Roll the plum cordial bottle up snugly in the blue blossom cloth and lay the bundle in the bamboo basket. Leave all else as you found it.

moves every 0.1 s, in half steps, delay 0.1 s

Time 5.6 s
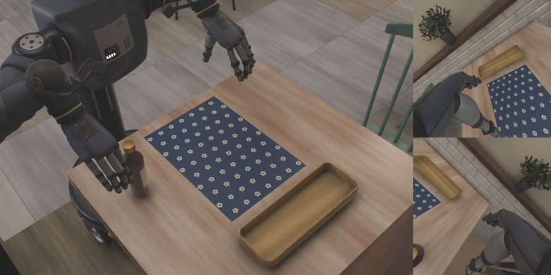C546 R442676401500600500575500434096t515488623i521606624m504606625r487607622l472604602e359675417 L504670475500600500425500566096t515512623i521394624m504394625r487393622l472396602e525641560

hold
B495500500
B482500500
B467500500
B458500500
B460500500
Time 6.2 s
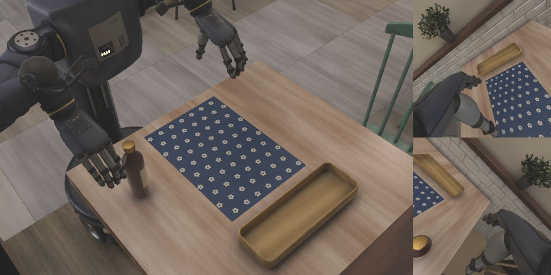C546 R435676407500600500575501434096t515488623i521606624m504606625r487607622l472604602e353675422 L497670481500600500425500566096t515512623i521394624m504394625r487393622l472396602e519641565

B471500500
B487500500
hold
hold
hold
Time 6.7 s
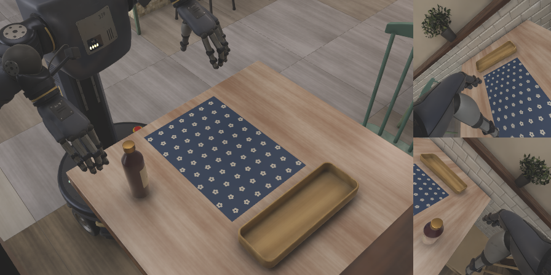C546 R427676414500600500575500434096t515488623i521606624m504606625r487607622l472604602e343675430 L490670488500600500425500566096t515512623i521394624m504394625r487393622l472396602e510641573

hold
hold
hold
hold
hold
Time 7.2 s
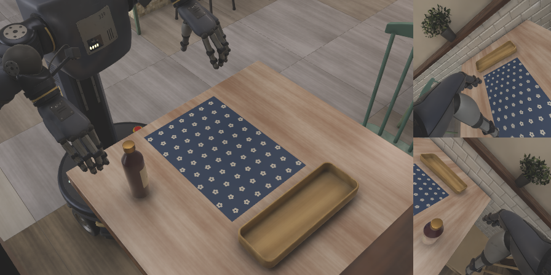C546 R427676414500600500575500434096t515488623i521606624m504606625r487607622l472604602e344675430 L489670488500600500425500566096t515512623i521394624m504394625r487393622l472396602e510641573

hold
Re508506499
Re519522497
Re527530496
R500500500e531530496
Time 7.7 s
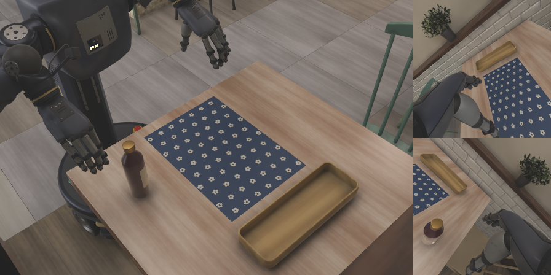C546 R427676414500600500575500434096t515488623i521606624m504606625r487607622l472604602e345677430 L489670488500600500425500566096t515512623i521394624m504394625r487393622l472396602e510641573

Re531530498
Re535532499
R500502502500500498500e530530500
R500512502507502491500e497520504
R501520504515506482500e452512510
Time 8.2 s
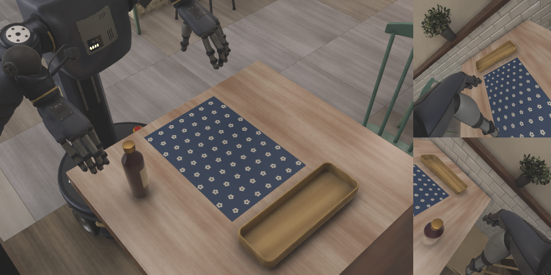C546 R427676414502600501575499434096t515488623i521606624m504606625r487607622l472604602e353686430 L489670488500600500425500566096t515512623i521394624m504394625r487393622l472396602e510641573

R499528508517508476500e431510515
R499530510520506472500
R501532508522506471500
R503534506522508471500
R501534508522508471500
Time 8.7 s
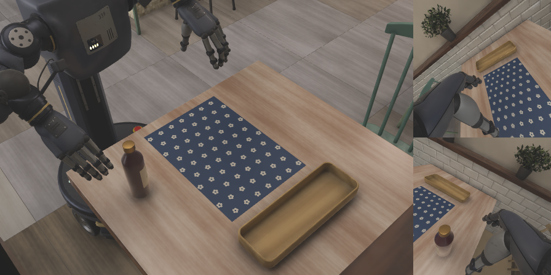C546 R428684417526595518570494429096t515488623i521606624m504606625r487607622l472604602e338690434 L489670488500600500425500566096t515512623i521394624m504394625r487393622l472396602e510641573

R501534510522508471500
R501534510522508471500e447522533
R503536508522508471500e459538535
R503538508522508471500e473558537
R501538508522506471500
